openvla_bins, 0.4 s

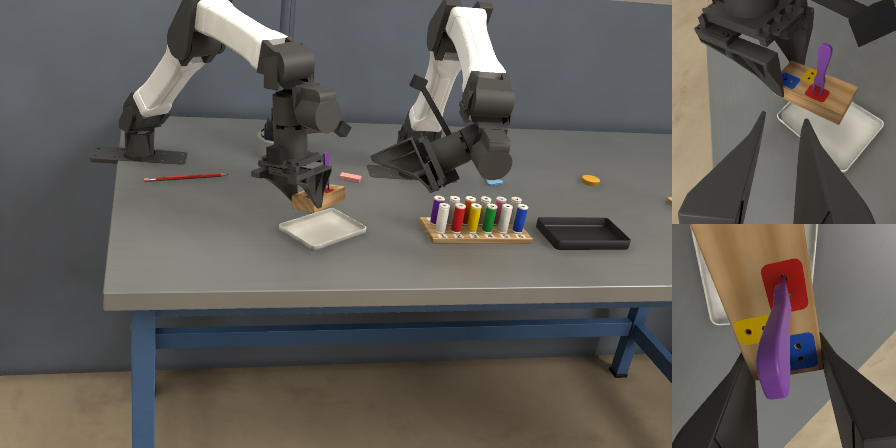R -51 -44 1409, 1 95 33, 83 18 -53, 50. L 74 -117 1378, -91 40 13, 10 -9 99, 28. Camera 690, 11 -88 -45

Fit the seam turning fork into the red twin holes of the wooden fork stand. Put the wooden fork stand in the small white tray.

129 141 145 148 152 155 135 141 126 119 118 128 122 95
